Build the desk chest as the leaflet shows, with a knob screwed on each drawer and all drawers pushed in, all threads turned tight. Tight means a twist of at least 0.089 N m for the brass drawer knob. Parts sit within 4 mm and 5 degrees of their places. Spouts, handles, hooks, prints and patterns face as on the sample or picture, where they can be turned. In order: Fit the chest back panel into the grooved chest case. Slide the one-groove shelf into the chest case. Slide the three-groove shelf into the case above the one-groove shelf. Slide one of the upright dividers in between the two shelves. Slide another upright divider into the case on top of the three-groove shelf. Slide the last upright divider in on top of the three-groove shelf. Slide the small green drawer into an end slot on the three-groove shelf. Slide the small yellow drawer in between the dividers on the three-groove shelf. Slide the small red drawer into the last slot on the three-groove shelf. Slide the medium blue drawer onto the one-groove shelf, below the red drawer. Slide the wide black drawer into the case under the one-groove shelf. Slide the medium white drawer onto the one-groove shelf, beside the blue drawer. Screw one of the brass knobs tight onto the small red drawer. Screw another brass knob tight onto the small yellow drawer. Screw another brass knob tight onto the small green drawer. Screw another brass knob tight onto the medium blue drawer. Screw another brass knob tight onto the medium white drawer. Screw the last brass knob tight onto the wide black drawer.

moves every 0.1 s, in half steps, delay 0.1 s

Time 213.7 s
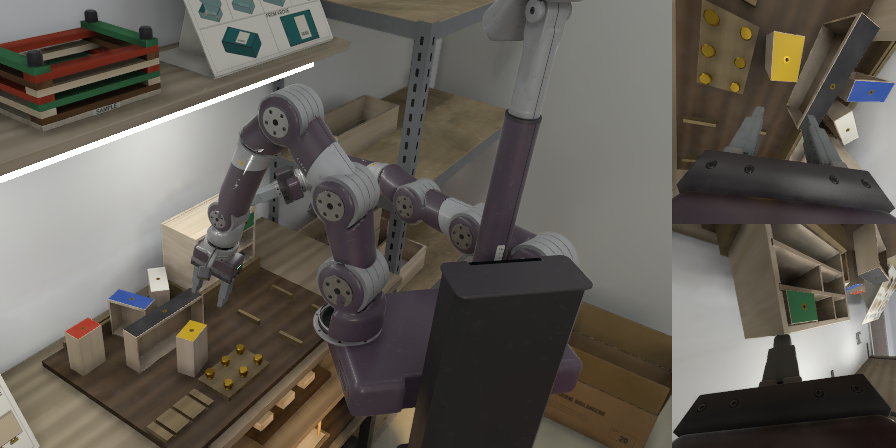C530 R464701613410538480522501402000e563673574 L451721534482598510409480535053e492603511

L481532439490490477500
L486524460494494487500
L493512480498496495500
hold
L502500501
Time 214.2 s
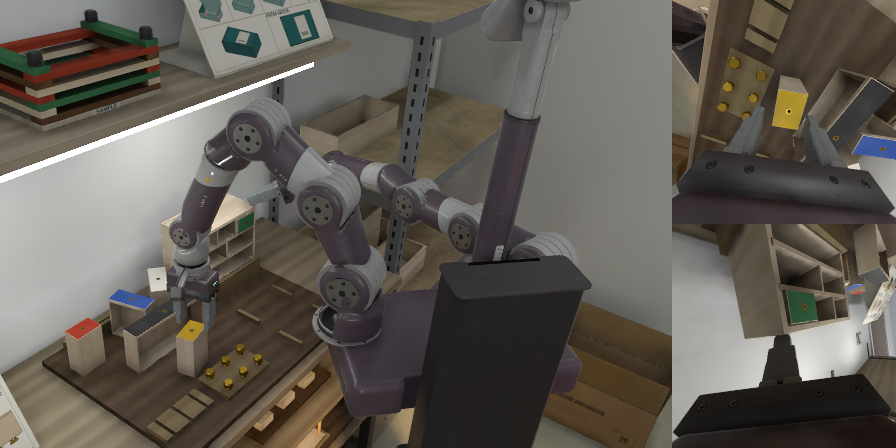C530 R464701613410538480522501402000e563673574 L447727521501600502405500530053e481609508

hold
hold
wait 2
L499500502
hold
hold
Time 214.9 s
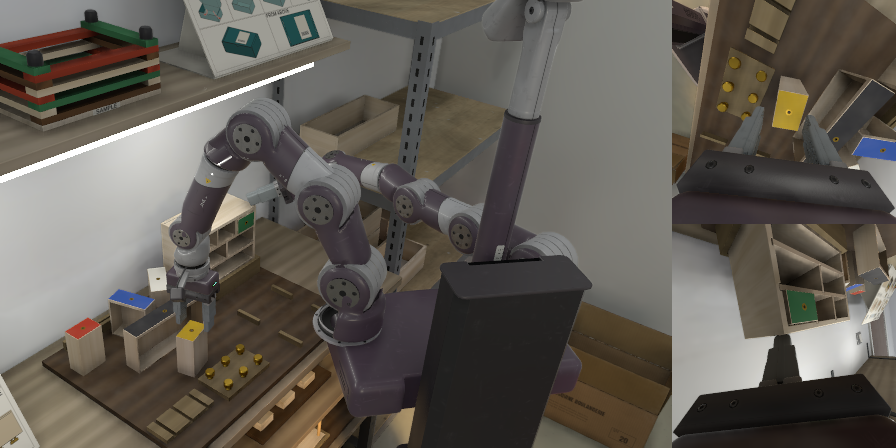C530 R464701613410538480522501402000e563673574 L447728521500600502405500530053e481609508

L503498499
hold
L499502497500502500500
L492510493
L490520492499502502500
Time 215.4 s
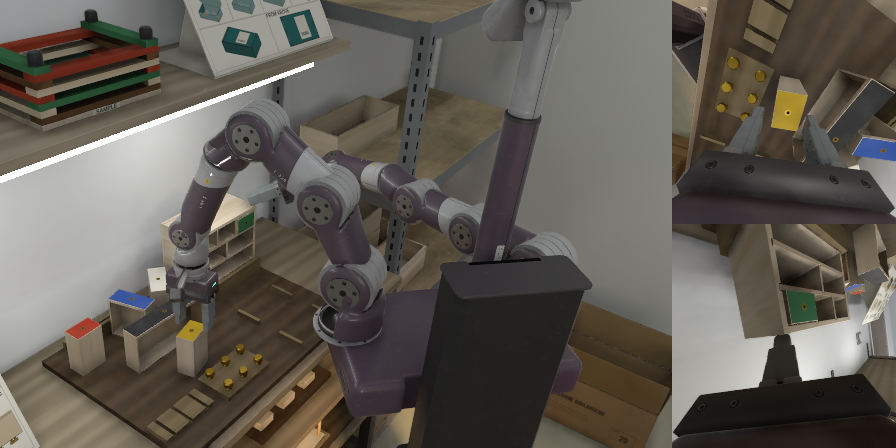C530 R464701613410538480522501402000e563673574 L446728521500600502405500530053e480610508

L495530496
L500532500
L502528501
L502518501
L503508499
